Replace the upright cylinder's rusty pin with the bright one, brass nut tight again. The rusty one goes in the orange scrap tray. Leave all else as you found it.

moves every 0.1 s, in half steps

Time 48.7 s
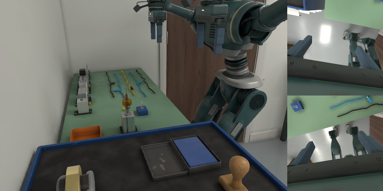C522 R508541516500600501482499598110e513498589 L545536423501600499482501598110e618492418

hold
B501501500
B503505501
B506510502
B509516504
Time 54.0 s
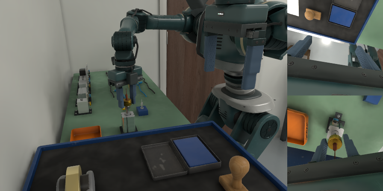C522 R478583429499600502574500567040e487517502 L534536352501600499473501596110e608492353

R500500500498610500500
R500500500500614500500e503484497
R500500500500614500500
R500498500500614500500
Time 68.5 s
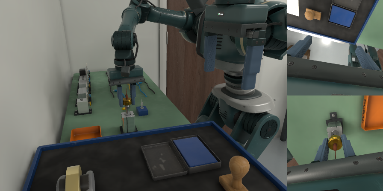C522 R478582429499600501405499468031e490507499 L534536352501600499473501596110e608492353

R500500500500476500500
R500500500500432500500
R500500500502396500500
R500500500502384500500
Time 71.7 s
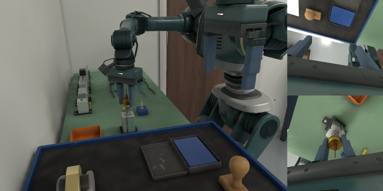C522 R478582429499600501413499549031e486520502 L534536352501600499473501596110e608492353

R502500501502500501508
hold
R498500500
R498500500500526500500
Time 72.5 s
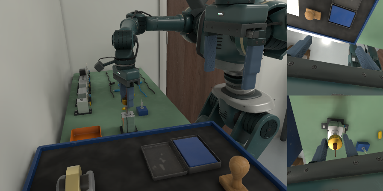C522 R478582429499600501459498591039e487519502 L534536352501600499473501596110e608492353

R500500500498616500500
R498500500498618500500
R498500500498618500500
R500500498500616500500e503486497
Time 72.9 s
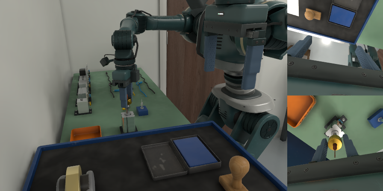C522 R478582429499600501540500592039e487518502 L534536352501600499473501596110e608492353

R502498500500616500500
R500498500500618500500
R500500500498618500500
R500500500499616502500
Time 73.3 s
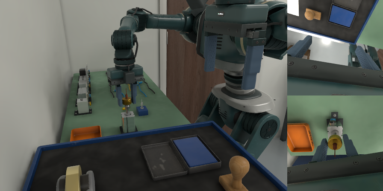C522 R478582429499600501595501532039e487516502 L534536352501600499473501596110e608492353

R500500500498616500500
R500500500500616500500
R500502500500618500500
R500500500500618500500
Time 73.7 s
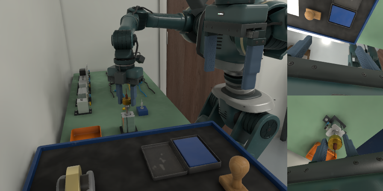C522 R478582429499600501592502461039e487514501 L534536352501600499473501596110e608492353

R500500500498616500500
R500500500498616500500
R500500500500618500500
R500500500500618500500e506480492
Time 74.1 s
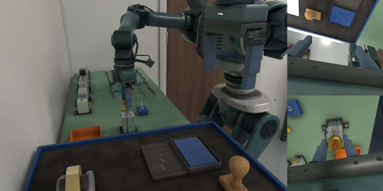C522 R478582429499600501532501405039e488513501 L534536352501600499473501596110e608492353

R502500500500616500500
R500500500500616502500
R500500500500616500500
R500498498498592500500
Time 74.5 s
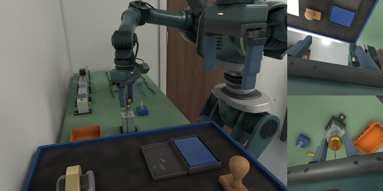C522 R478582429499600501442500418039e489509500 L534536352501600499473501596110e608492353

R500500500500548500500
R500500500500514500500
R500500500
R500500500500500500461
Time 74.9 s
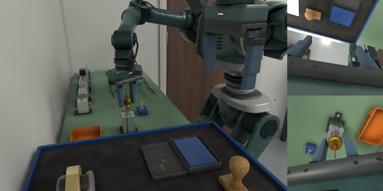C522 R478582429499600501426500433039e489508500 L534536352501600499473501596110e608492353

hold
hold
hold
R500500500500474500500
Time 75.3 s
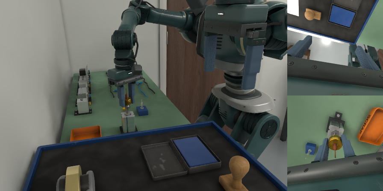C522 R478582429499600501426500433031e489508500 L534536352501600499473501596110e608492353

R500500500500430500500
R500500500500396500500
R500500500500384500500
R500500500502384500500
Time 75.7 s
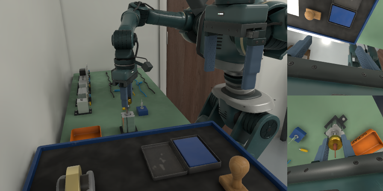C522 R478582429499600501480501402031e488510501 L534536352501600499473501596110e608492353

R500500500502384500500
R500500500502384500500
R500500500502382500500
R500500500502382500500
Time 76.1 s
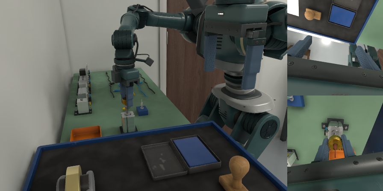C522 R478582429499600501559501419031e487513502 L534536352501600499473501596110e608492353

R500500498502382500500
R500500498502382501500
R500500498502384501500
R500500498502384501500
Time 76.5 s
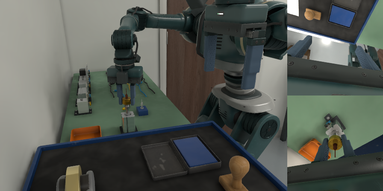C522 R478582429499600501598501480031e487516502 L534536352501600499473501596110e608492353

R501500498500382500500
R501500498500382500500
R501500498500382500500
R501500498500382500500
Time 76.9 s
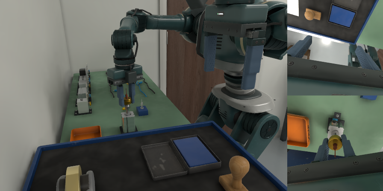C522 R478582429499600501574500567031e487517502 L534536352501600499473501596110e608492353

R502500500500382500500
R502500500502384500500
R502500500502384500500
R502500500502382500500
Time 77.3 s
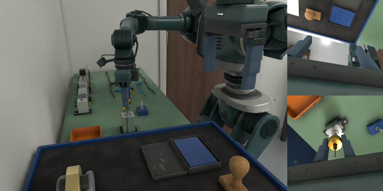C522 R478581429499600501500499600031e486519502 L534536352501600499473501596110e608492353

R502500500502382500500
R502500500502382500500
R502500500502382500500e501496498
R502500501502408500500
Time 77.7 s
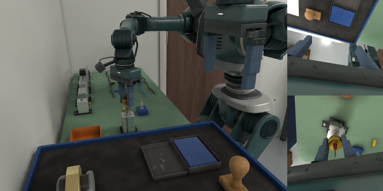C522 R478581429499600500425499566031e486520503 L534536352501600499473501596110e608492353

R502500501502452501500
hold
hold
R502500501502502500510
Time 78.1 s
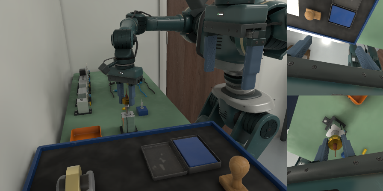C522 R478581429499600500413499549031e486519503 L534536352501600499473501596110e608492353

R502500501502502500508
hold
R498500500500500502500
R498500500500506502500
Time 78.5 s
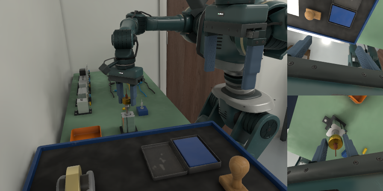C522 R478581429499600501413499549039e486519502 L534536352501600499473501596110e608492353

R498500500500544500500
R500500500500584500500
R500500500500606500500
R500500500500610500500
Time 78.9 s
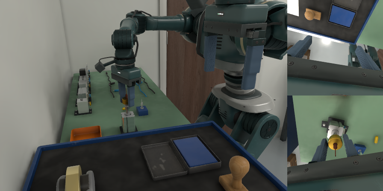C522 R478581429499600501439498579039e487519502 L534536352501600499473501596110e608492353

R500500500498612500500
R500500500498612500500
R500500500500610500500
R500498498500610500500
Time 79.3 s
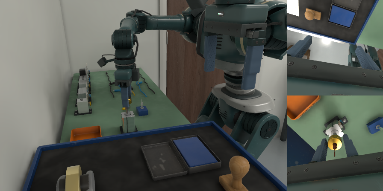C522 R478582429499600501513499599039e487518502 L534536352501600499473501596110e608492353

R500500498500610500500
R500500500498610500500
R500500502498610500500
R500500502500612500500
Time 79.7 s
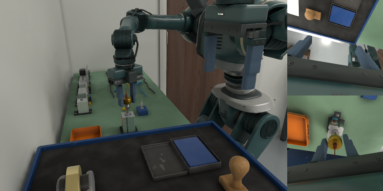C522 R478581429499600501585501552039e487517502 L534536352501600499473501596110e608492353

R500500500500612500500
R500500498500610500500e503488497
R500500500500610502500
R500500500500610502500
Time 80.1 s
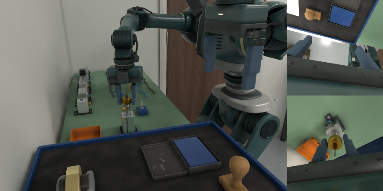C522 R478581429499600501597501476039e487515501 L534536352501600499473501596110e608492353

R500500500498610500500
R500500500498610500500
R500500500498610500500
R502500500500610500500
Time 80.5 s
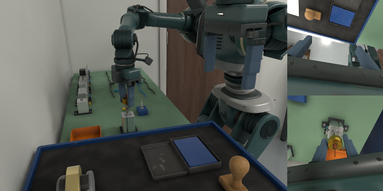C522 R478581429499600501551501414039e488513501 L534536352501600499473501596110e608492353

R500500500500612500500
R500500500500612500500
R500500500498610500500e504482493
R500500500498610500500
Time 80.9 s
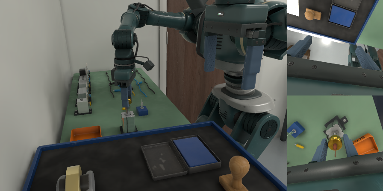C522 R478581429499600501475501403039e488510501 L534536352501600499473501596110e608492353

R500500500500610500500
R500500500500610500500
R500500500500610500500
R500500500500604500500
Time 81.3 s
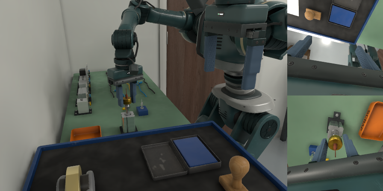C522 R478582429499600501413500450039e489508500 L534536352501600499473501596110e608492353

R500500500500568500500
R500500500
hold
R500500500500500500461
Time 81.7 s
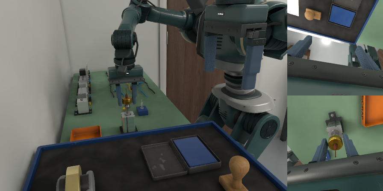C522 R478581429499600501402499478039e490506499 L534536352501600499473501596110e608492353

hold
hold
hold
R502500500500492500500
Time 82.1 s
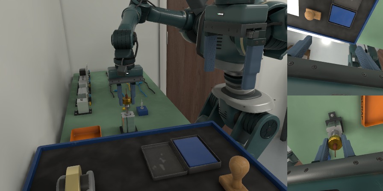C522 R478581429499600501402499478030e490506499 L534536352501600499473501596110e608492353

R502500500500456500500
R502500500500416500500
R502500500500394500500
R500500500500390500500
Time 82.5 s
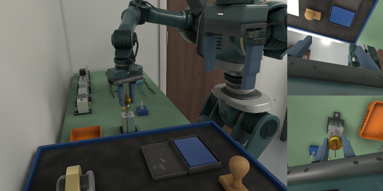C522 R478581429499600501418500442030e489508500 L534536352501600499473501596110e608492353

R500500500502388500500
R500500500502388500500
R500500500502390500500
R500500500502390500500
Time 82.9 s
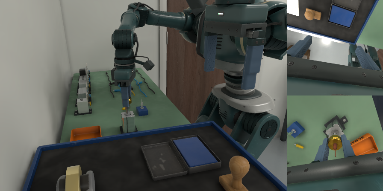C522 R478581429499600501494501400030e488511501 L534536352501600499473501596110e608492353

R500500500502390500500
R500500500502390500500
R500498500502390500500
R500498500502388501500
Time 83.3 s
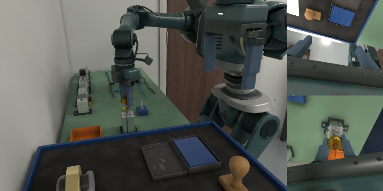C522 R478581429499600500566501425030e487514502 L534536352501600499473501596110e608492353

R500498500502388501500
R500498500502390501500
R500498498502390501500
R500498498502390501500
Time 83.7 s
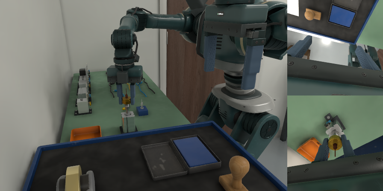C522 R478581429499600501599501485030e487516502 L534536352501600499473501596110e608492353

R501498498500390502500
R501498498500390502500
R502498500500388502500
R502498500500388500500
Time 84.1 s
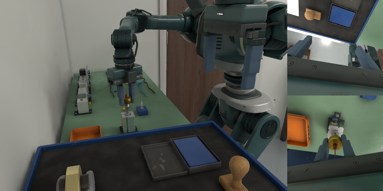C522 R478581429499600501574500567030e487517502 L534536352501600499473501596110e608492353

R502498500500388500500
R502498500500390500500e501496496
R502498500502390500500
R502498500502396500500
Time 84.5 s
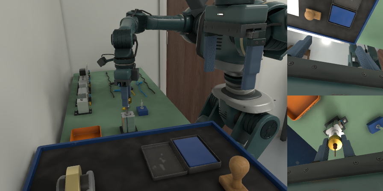C522 R478581429499600501505499600030e487518502 L534536352501600499473501596110e608493353

R502498500500432500500
hold
hold
hold
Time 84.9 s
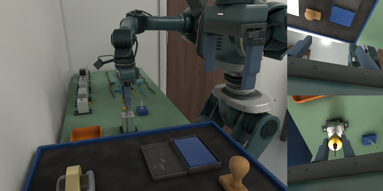C522 R478581429499600501475499597030e487518502 L534536352501600499473501596110e608493353

R502498500502470501500
R502498500502440501500
R502496500502426500500
R502496500502426500500
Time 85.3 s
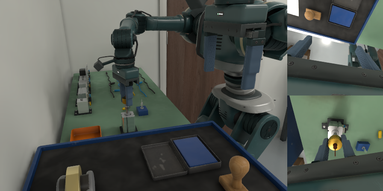C522 R478581429499600501445499583030e487519502 L534536352501600499473501596110e608493353

R502496500502424501500
R502494500502424501500
R502494500502424501500
R502494500500430502500
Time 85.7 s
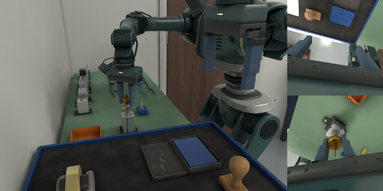C522 R478581429499600501413499549030e486520502 L534536352501600499473501596110e608493353

R500496500500454500500
hold
hold
hold
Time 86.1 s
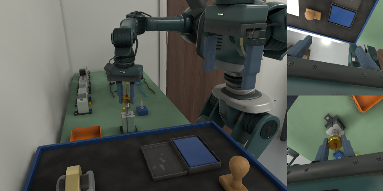C522 R478580429499600501403499524030e486520502 L534536352501600499473501596110e608493353

R500490502 L515516502500502500496
R500478502 L530534503500502500489e528542489
R500460500 L545552505500504500500e546530501
R500448500 L553562507500504500489e560512516
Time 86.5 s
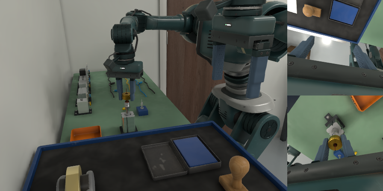C522 R478576429499600501403499524030e487517503 L540542352501600499474501597099e613498352

R499434513500504500500 L559574514500506500500e567496529
R495426530500508500500 L557582523500508500486
R490448560500516500500 L531578544500510498500
R487482590502524500500 L498566566500510498491
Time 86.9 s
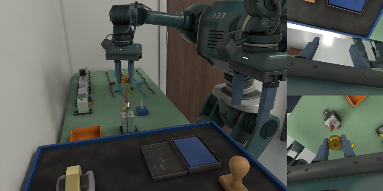C522 R477564433499600501404499528030e485510509 L550556356500600499479501598076e624497357

R483510599502522500500 L466542572502508500500
R484520593500518500500 L446518567502508500500
R489524579500514500500 L444506557502506500494e411636440
R491520562502510500500 L453502544e405674456
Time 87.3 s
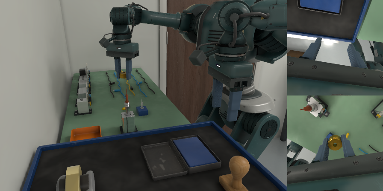C522 R474566454499600501410498543030e482512528 L541564371501600500486500599064e611513348

R494516549502508500500 L461498534500502500500e402666479
R495516545500506500500 L466500531500502500500e405624499
R493516545500506500500 L463498534500504500494e420568501
R492520558500508500500 L455498542500504500500e417528504
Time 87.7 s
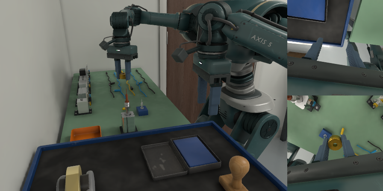C522 R473570464499600501412498547030e482513538 L533563378500600500487500599058e593539345

R489524573500510500500 L443496551500506500500e408506504
R486530586500512500500 L433496562500506500494e396498511
R484534595502514500500 L424496568502506500500e391496519
R486534600502516500500 L419496573502506500494e387490528
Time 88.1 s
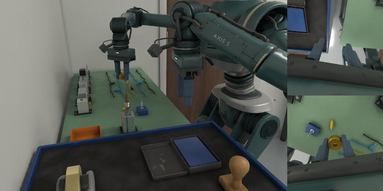C522 R470576481499600501416498555030e484516554 L519562390501600499491501600052e571540348

R484536603500516500500 L417496574502508501500e397476532
R484534603500514500500 L417496574500508502494e405462534
R486534600500514500500 L419496573500506502500e413452538
R488532592500512500500 L419496573500506502494e418446543
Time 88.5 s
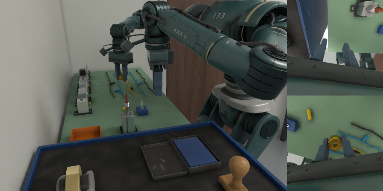C522 R468582500499600501422498562030e492520572 L504562404501600499496501600040e550533355

R489524573502510500500 L419494573502506501500e422440550
R492516549502508500500 L421498573502506501496e425448556
R496508524e509500510 L423502573502506501500e431468562
L432508566502506501500
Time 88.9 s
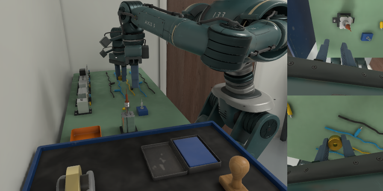C522 R466587514499600502426498568030e497521580 L485561420500600499500501600030e535523367

L450514556502506501500
L470516538
L486510518
hold
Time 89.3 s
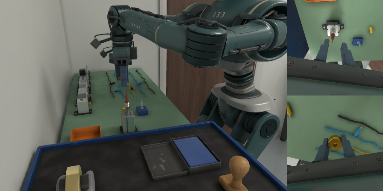C522 R466587514499600502426498568030e497521580 L478563429500600500503500600030e528523375

hold
hold
L503516495498500500497
L506534490496500501494
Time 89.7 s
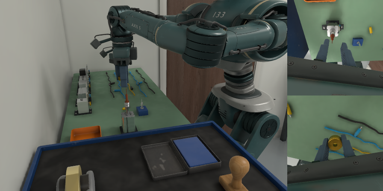C522 R466587514499600502426498568030e497521580 L478564429500600500503500600030e528524374

L506552490
L504556493
L501548498
L500532500
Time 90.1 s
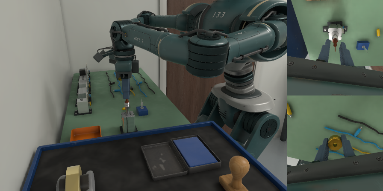C522 R466587513499600502426498568030e497521580 L479575427500600499503501600024e529529373

L500518500
L500506500500500500497
hold
L500500500500500500476
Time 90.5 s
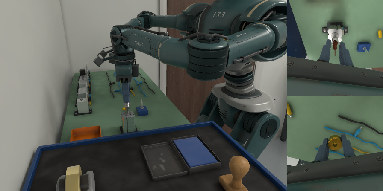C522 R466587514499600502426498568030e497521580 L479577427499600499503501600021e529530373

hold
hold
hold
hold
hold
